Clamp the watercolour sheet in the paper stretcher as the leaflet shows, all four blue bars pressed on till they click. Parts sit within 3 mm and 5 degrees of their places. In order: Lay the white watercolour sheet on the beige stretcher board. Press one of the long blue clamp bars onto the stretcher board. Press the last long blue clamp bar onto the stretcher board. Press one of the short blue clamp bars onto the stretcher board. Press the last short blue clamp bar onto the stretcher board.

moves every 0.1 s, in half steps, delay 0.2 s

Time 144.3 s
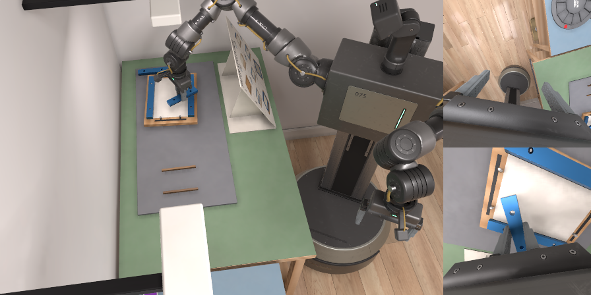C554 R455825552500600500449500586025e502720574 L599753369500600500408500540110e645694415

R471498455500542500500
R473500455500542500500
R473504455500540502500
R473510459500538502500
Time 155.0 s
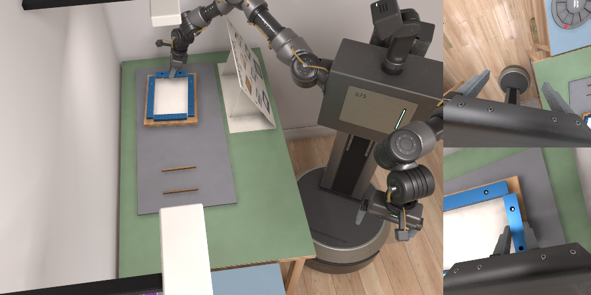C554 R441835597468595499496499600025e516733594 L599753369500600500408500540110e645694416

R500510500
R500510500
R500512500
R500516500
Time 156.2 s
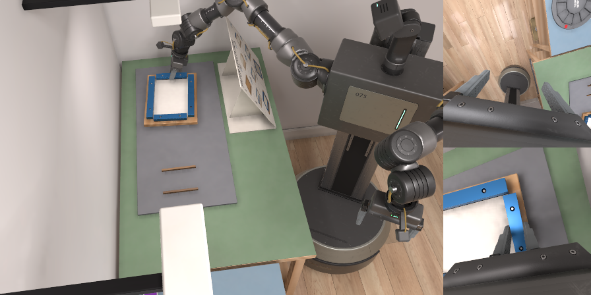C554 R441837597467594499496500600025e517735595 L599753369500600500408500540110e645694416

hold
R498502500500500500500
hold
hold
hold
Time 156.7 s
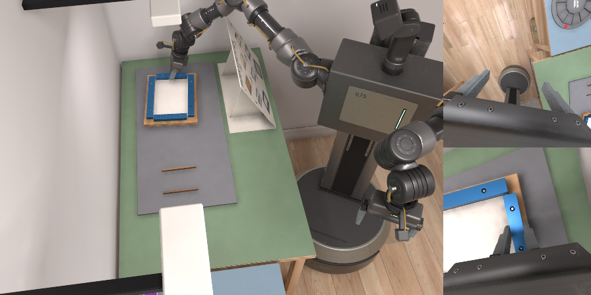C554 R441837597467594499496500600025e516735595 L599753368500600500408500540110e645694416

R500500500
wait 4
R500500500500500500519
hold
hold
hold
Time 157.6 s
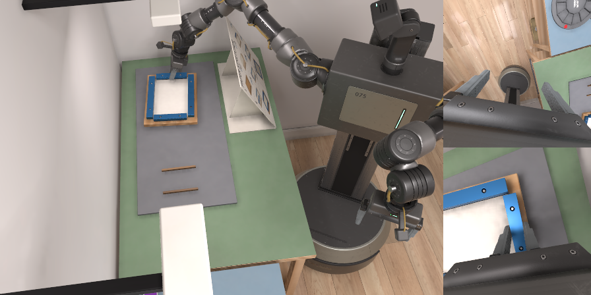C554 R441837597467594499496500600027e517735595 L599753369500600500408500540110e645694416

R500500500
hold
R500490500
R500472500500500498500
R502446500500500498504
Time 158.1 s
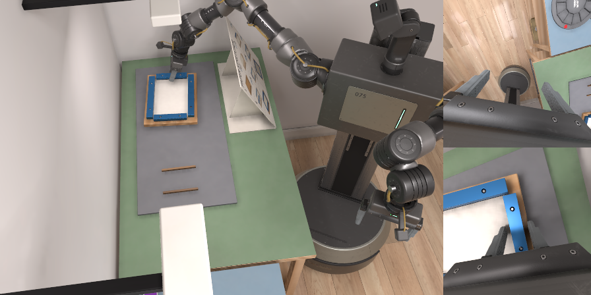C554 R441836597467594499496500600044e516734595 L599753369500600500408500540110e645694416

R510422497
R519408492500500500517
R529404487
R534406484500500500512
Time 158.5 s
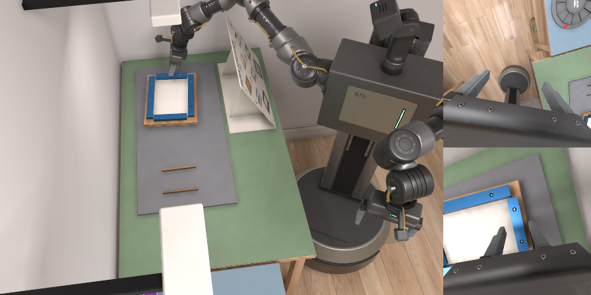C554 R443823597468595499496500600061e520726594 L599753369500600500408500540110e645694416

R538410482
R536418482500500500507
R530432484
R523452491
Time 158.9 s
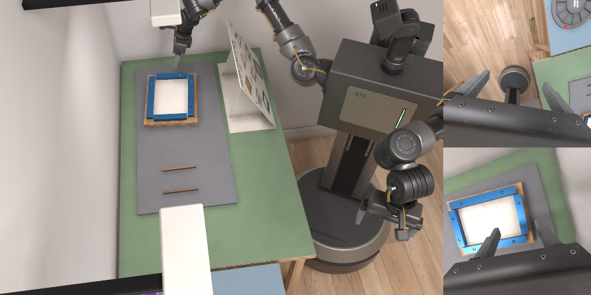C554 R450806593468595499497499600080e530713593 L599753369500600500408500540110e645694416

R511478495
R504494500
hold
hold
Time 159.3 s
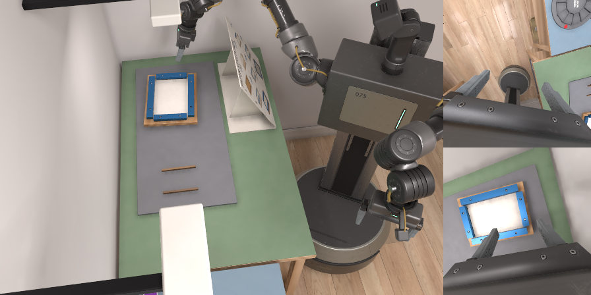C554 R453799592468595499497500600080e534709592 L599753369500600500408500540110e645694416

hold
hold
hold
hold
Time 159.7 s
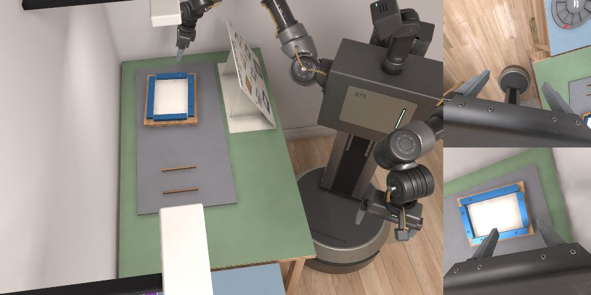C554 R453799592468595499497500600080e534709592 L599753369500600500408500540110e645694416

hold
hold
hold
hold
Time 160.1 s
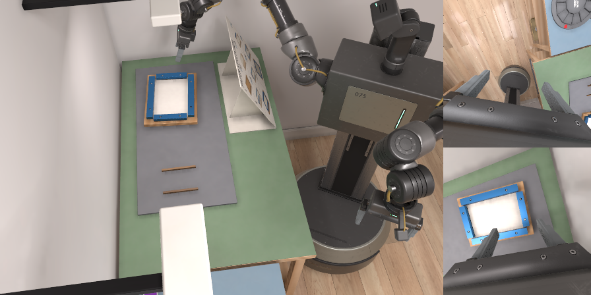C554 R452800592468595499497500600080e534709592 L599753369500600500408500540110e645694416

hold
hold
hold
hold
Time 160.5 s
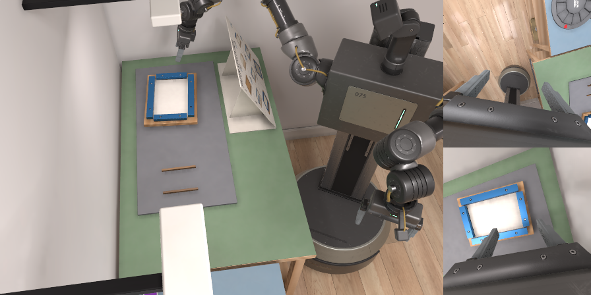C554 R453799592468595499497500600080e534709592 L599753369500600500408500540110e645694416

done
